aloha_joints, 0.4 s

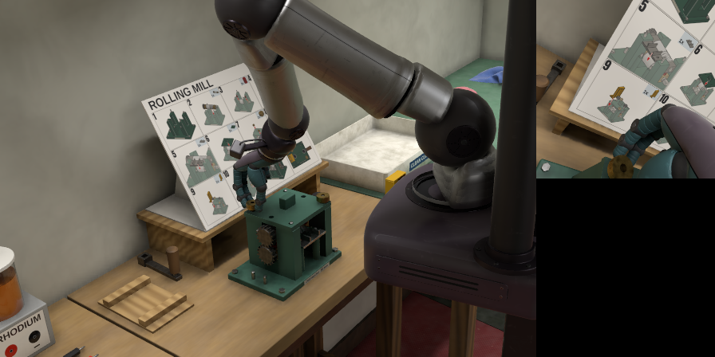R joints -29 55 -51 121 -49 -32 81, 502 -109 159, 0 1 -100, 93 -36 0, 19, tips 14 28 124, 23 62 125, 6 62 125, -10 41 57, -22 41 51. Torso joints 858. Camera -195 950 798, 48 -77 -42, -86 -50 -6
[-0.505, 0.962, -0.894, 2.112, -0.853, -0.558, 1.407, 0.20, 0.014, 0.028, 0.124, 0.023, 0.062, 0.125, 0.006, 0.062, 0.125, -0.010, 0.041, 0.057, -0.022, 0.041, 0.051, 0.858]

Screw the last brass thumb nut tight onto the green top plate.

[-0.484, 0.879, -0.603, 1.887, -0.457, 0.454, 1.894, 0.05, 0.017, 0.042, 0.121, 0.023, 0.055, 0.123, 0.006, 0.056, 0.123, -0.010, 0.043, 0.056, -0.021, 0.042, 0.051, 0.858]
